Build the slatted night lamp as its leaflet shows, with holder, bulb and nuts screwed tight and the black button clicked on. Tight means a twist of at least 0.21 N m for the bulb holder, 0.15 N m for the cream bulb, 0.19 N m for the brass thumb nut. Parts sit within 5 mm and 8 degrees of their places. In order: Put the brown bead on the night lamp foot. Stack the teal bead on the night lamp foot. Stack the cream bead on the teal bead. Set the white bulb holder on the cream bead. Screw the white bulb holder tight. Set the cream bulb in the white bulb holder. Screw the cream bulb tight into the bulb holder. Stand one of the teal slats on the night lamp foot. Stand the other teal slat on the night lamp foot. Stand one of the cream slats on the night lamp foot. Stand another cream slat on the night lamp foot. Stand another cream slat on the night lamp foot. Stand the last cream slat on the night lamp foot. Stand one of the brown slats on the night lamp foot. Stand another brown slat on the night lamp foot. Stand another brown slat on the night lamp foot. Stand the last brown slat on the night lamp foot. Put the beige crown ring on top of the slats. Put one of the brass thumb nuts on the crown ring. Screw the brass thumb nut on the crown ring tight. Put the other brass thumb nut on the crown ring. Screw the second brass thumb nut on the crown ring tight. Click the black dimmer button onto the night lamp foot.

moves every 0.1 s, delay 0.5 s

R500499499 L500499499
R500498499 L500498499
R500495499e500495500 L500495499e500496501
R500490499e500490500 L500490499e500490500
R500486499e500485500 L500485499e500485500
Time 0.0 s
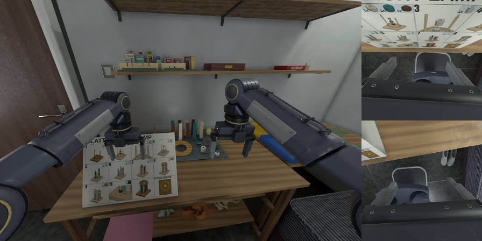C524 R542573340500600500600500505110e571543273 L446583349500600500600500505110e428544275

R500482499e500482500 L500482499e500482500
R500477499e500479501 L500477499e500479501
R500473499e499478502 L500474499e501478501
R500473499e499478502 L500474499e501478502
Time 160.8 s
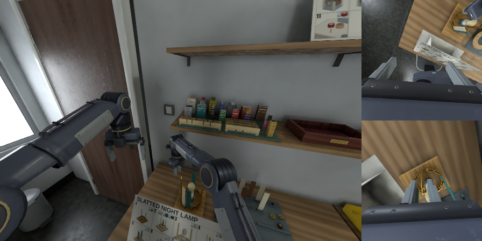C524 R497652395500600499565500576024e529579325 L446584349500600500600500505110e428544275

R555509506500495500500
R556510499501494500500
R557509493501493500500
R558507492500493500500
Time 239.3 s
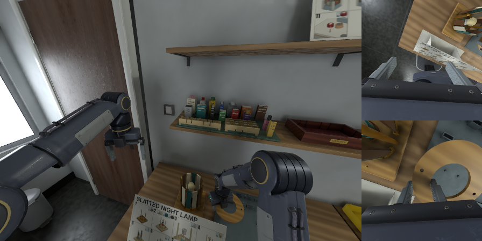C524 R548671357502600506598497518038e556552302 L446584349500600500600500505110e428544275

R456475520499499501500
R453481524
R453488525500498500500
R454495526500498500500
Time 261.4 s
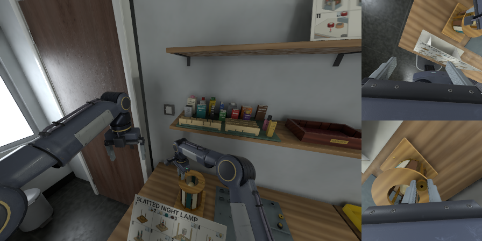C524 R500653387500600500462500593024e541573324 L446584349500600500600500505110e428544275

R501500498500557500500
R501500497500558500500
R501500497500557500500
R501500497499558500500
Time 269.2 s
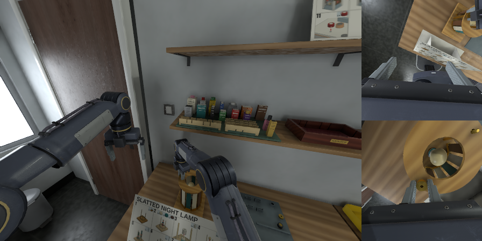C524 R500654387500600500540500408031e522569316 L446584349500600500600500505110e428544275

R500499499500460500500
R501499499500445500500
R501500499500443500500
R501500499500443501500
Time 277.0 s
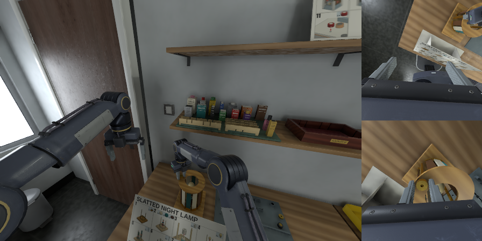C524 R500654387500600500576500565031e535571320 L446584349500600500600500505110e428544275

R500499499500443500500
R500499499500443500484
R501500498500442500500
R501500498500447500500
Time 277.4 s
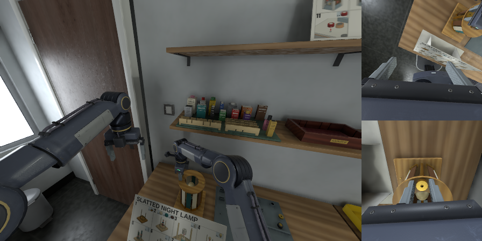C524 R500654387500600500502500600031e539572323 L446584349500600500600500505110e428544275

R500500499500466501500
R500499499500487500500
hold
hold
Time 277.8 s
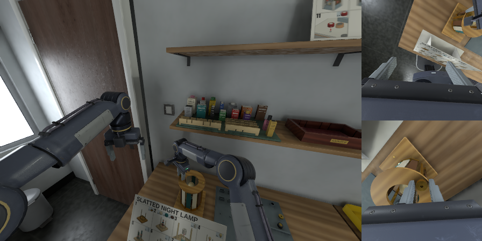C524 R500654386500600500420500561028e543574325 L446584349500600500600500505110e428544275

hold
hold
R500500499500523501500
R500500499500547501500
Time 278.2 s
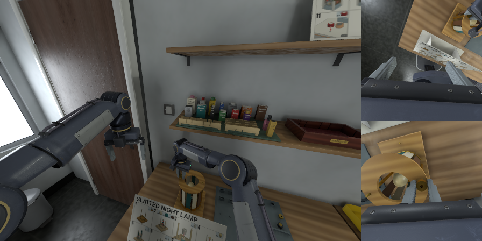C524 R500654387500600500410500543024e545575325 L446584349500600500600500505110e428544275

R500500499500557500500
R501500499500556500500
R501500499500556500500
R501500499500558500500
R501500498500559500500
R501500498500558500500
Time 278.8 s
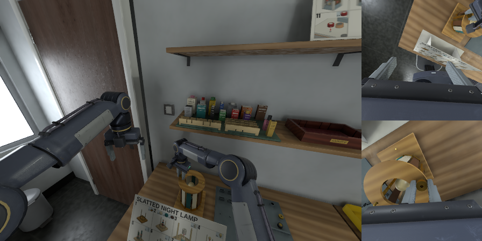C524 R500654387500600500437500577024e542574324 L446584349500600500600500505110e428544275

R501500498500558500500
R501500498499558500500
R501500498499557500500
R500500498500557500500
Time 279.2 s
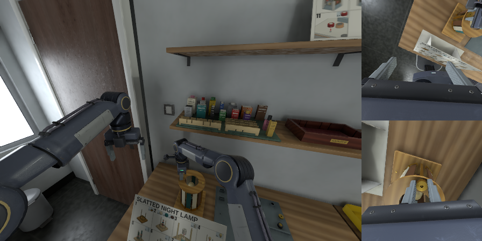C524 R500654387500600500514500599024e538572322 L446584349500600500600500505110e428544275

R500500498500558500500
R500500498500558500500
R500500497499559500500
R500500497499555500500
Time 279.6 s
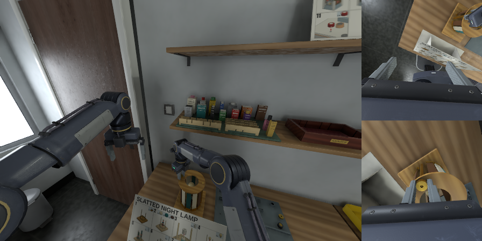C524 R500654387500600500583500555024e534570320 L446584349500600500600500505110e428544275

R500499498500543500500
R500499498500528500500
R500499498500521500500
R500499498500519500500
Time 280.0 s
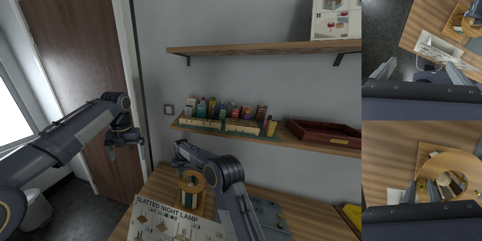C524 R500654387500600501597500475024e528569318 L446584349500600500600500505110e428544275

R500499498500518500500
R499499498500521500514
R499499498500534500507
R499499498500543500500
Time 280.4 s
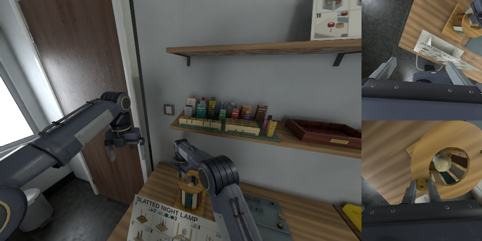C524 R500654387500600500566500424024e525569316 L446584349500600500600500505110e428544275

R499499498500525501500
R501499499500499500500
R501499499500484500500
R501500499500481500500
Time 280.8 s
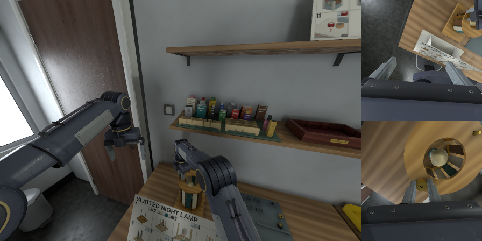C524 R500654387500600500542500409024e522569316 L446584349500600500600500505110e428544275

R501499499500481500500
R501499499500478500500
R501499499500465500500
R500499499500451500500
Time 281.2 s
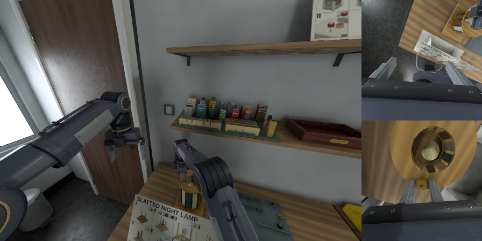C524 R499654386500600500523500403031e522569315 L446584349500600500600500505110e428544275

R501499499500445500500
R501499499500442500500
R501500499500443500500
R500499499500443500500
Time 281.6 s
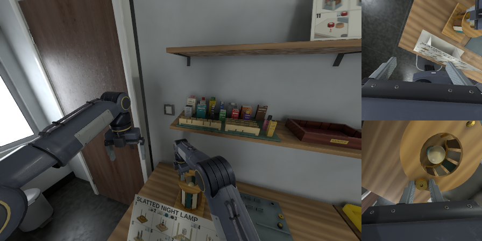C524 R500654386500600500550500413031e524569316 L446584349500600500600500505110e428544275

R500499499500443500500
R501499499500443500500
R501500499500442500500
R501500499500442500500
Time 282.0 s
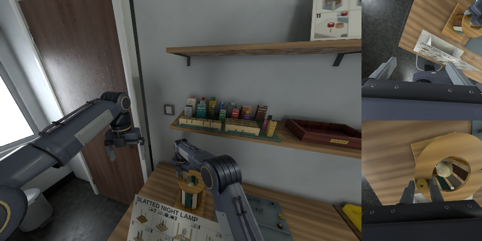C524 R500654386500600500597500476031e530569318 L446584349500600500600500505110e428544275

R500499499500443500500
R500499499500443500500
R501499499500444500500
R501499499500443500500
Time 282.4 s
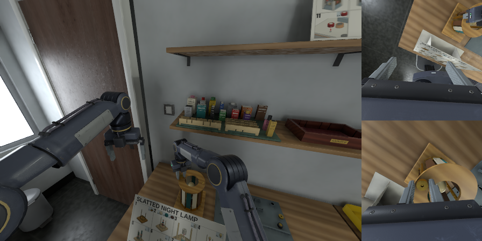C524 R500654387500600500582500557031e535571321 L446584349500600500600500505110e428544275

R501499499500442500500
R500500499500442500484
R500500499500441500500
R500499499500447500500
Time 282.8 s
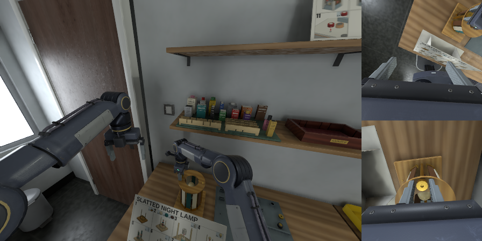C524 R499654387500600500514500599031e540572323 L446584349500600500600500505110e428544275

R500499498500466500500
hold
hold
hold
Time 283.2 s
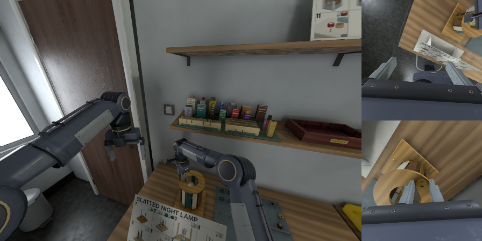C524 R500654387500600500435500576031e544575325 L446584349500600500600500505110e428544275

hold
hold
R500500499500522500500
R500500499500546500500
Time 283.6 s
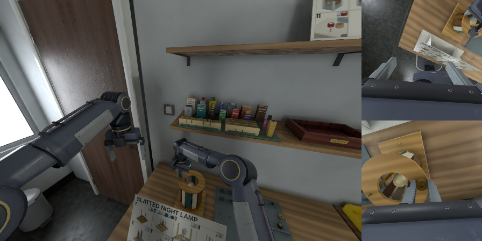C524 R500654386500600500410500544024e545576325 L446584349500600500600500505110e428544275

R501500499501557500500
R501500499501557500500
R501500499500556500500
R501500498500557500500
R501500498500558500500
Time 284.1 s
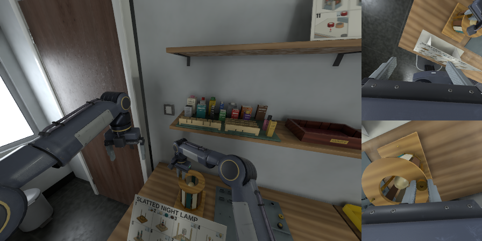C524 R499654387500600500428500570024e543575325 L446584349500600500600500505110e428544275

R501500498500557500500
R501500498500556500500
R501500498500558500500
R501500498500557500500
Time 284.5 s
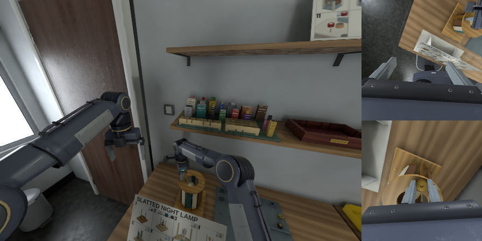C524 R500654387500600500504500600024e540572323 L446584349500600500600500505110e428544275

R501500498499558500500
R500500497499558500500
R500500497500556500500e484499495
R500500497500558500500
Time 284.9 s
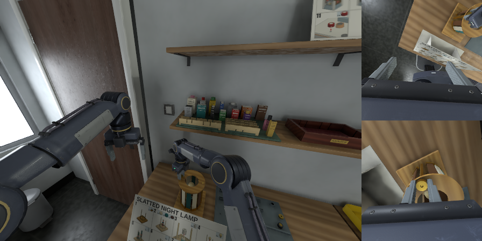C524 R500654387500600501577500564024e535570320 L446584349500600500600500505110e428544275

R500500497500557500500
R500500497500558500500
R500500498500558500515
R500500498500557501506
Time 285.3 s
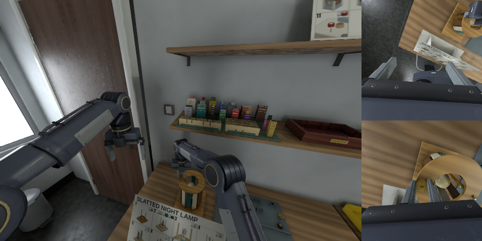C524 R500654387500600500597500475024e529569318 L446584349500600500600500505110e428544275

R500500498500552501500
R499499498500526500500
R500499499500498500500
R501499499500484500500
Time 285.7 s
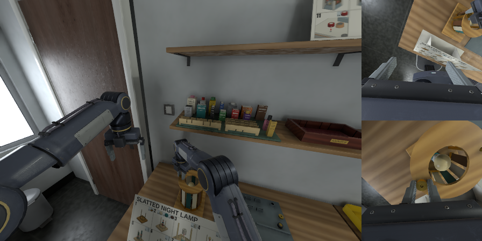C524 R500654387501600500555500416024e524569316 L446584349500600500600500505110e428544275

R501499499500481500500
R501499499500481500500
R501499499500478500500
R501500499500465500500
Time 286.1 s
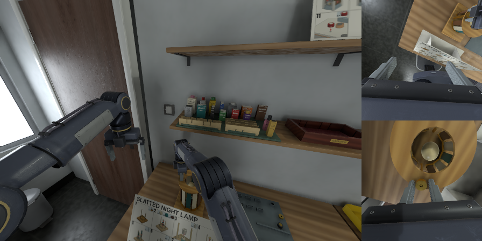C524 R500654386500600500517500401030e521569315 L446584349500600500600500505110e428544275

R500500499500451500500
R501499499500444500500
R501499499500442500500
R501499499500443500500
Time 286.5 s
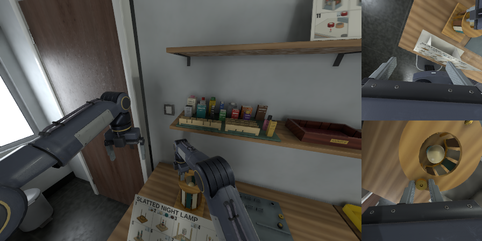C524 R500654386500600500545500410030e523569316 L446584349500600500600500505110e428544275

R500499499500442500500
R501499499500443500500
R501500499500443500500
R500500499500443500500
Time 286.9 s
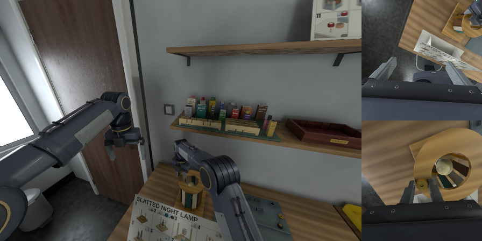C524 R500654386500600500597500477030e528569318 L446584349500600500600500505110e428544275

R500499499500443500500
R501499499500442500500
R501499499500443500500
R501499499500444500500
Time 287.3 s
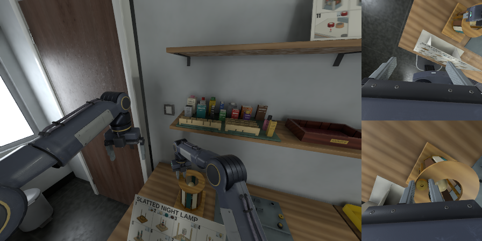C524 R500654387500600500588500548030e534570320 L446584349500600500600500505110e428544275

R500499499500443500500
R500500499500442500500
R500500499500443500485
R501499499500443500500
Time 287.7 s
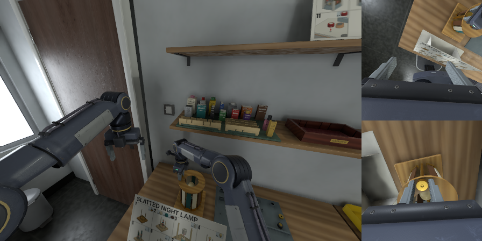C524 R500654387500600500522500598030e538572322 L446584349500600500600500505110e428544275

R501499499500446500500
R500499498500467500500
R500500498500487500500
hold
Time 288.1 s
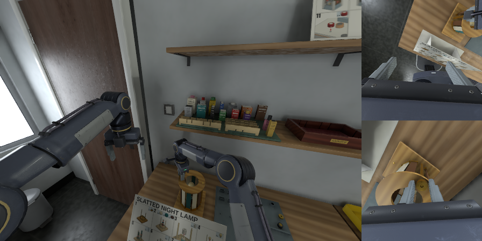C524 R499654387500600500442500582030e543574324 L446584349500600500600500505110e428544275

hold
hold
hold
R500500499500523500500
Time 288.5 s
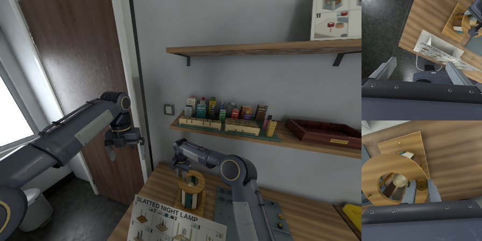C524 R500654386500600500410500543024e545576325 L446584349500600500600500505110e428544275

R500500499500547500500
R500500499500557500500
R501500499500558500500
R501500499500558500500
R501500498500558500500
R501500498500558500500
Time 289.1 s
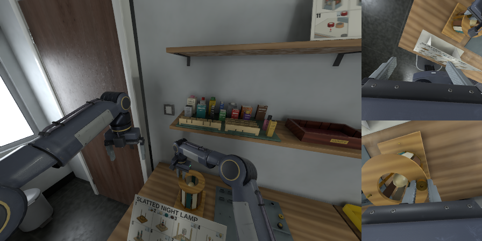C524 R499654387500600500421500561024e543575325 L446584349500600500600500505110e428544275

R501500498500558500500
R501500498500557500500
R501500498500558500500
R501500498500559500500
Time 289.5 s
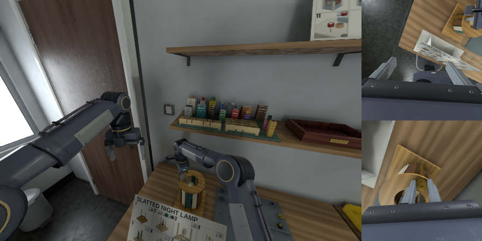C524 R500654387500600500493500600024e539572323 L446584349500600500600500505110e428544275

R500500498499557500500
R500500498499557500500
R500500498500558500500
R500500498500558500500
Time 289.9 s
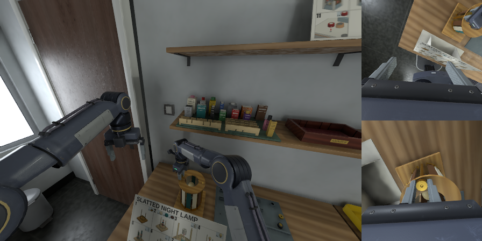C524 R500654387500600501577500563024e535570320 L446584349500600500600500505110e428544275

R500500498500558500500
R500500498500559500500
R500499499500490500500
hold
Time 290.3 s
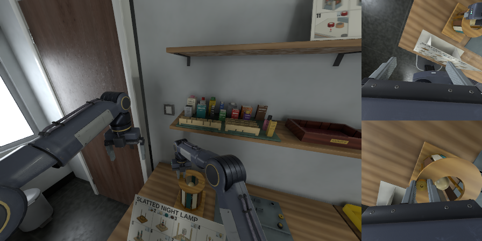C524 R500654387500600500600500495024e530569318 L446584349500600500600500505110e428544275

R502499501
hold
hold
R501499500501519500500
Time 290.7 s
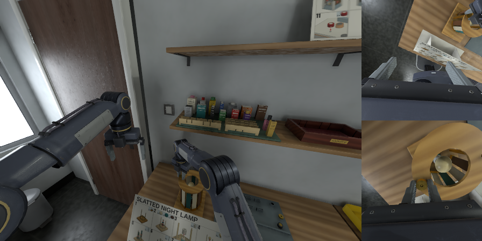C524 R500654387500600500569500428025e526569317 L446584349500600500600500505110e428544275

R501499500501534500500
R501499499500526500500
hold
R501499499500502500500
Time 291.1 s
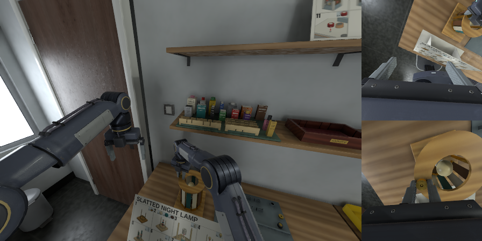C524 R500654387500600500588500453023e528569318 L446584349500600500600500505110e428544275

hold
R500499499500501500500
R500499499500506500500
R500499499500512500500
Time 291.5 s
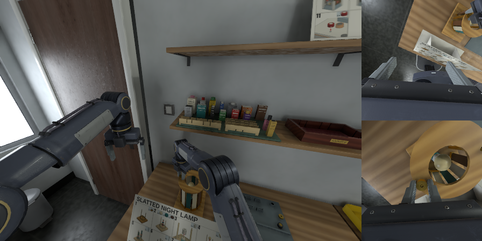C524 R500654387500600500568500427024e526569317 L446584349500600500600500505110e428544275

R500499499500515500500
R500499499500515500500
R501499499501514500500
R501499499501514500500
R501499499500515500500
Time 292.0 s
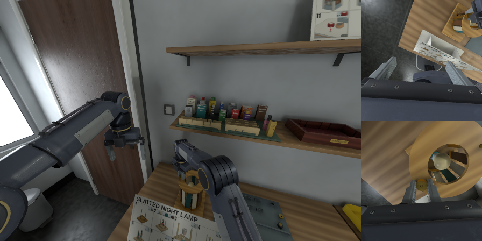C524 R500654387500600500564500423024e525569317 L446584349500600500600500505110e428544275

R500499499500515500490
R500499499500515501500
R501499499500498500500
hold
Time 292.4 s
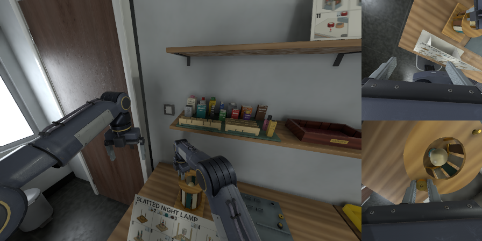C524 R500654387500600501546500411023e523569316 L446584349500600500600500505110e428544275

hold
hold
hold
R501499499500499500514
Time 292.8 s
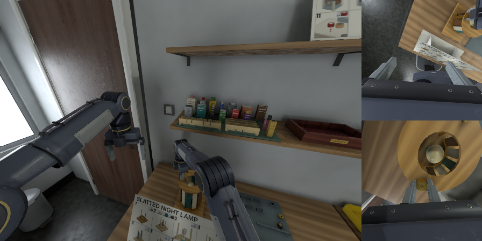C524 R500654387500600500529500404023e523569316 L446584349500600500600500505110e428544275

hold
hold
hold
R500498498
R500488496500498500500
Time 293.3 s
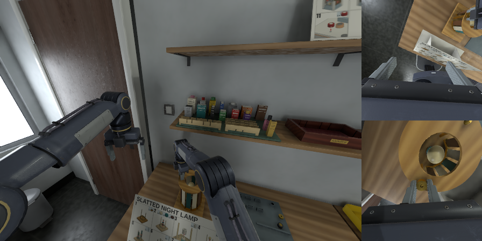C524 R500654387500600500535500406023e523569316 L446584349500600500600500505110e428544275

R501479492500497500500
R506479483500495500500
R514484474500493500504
R529490473500491500500
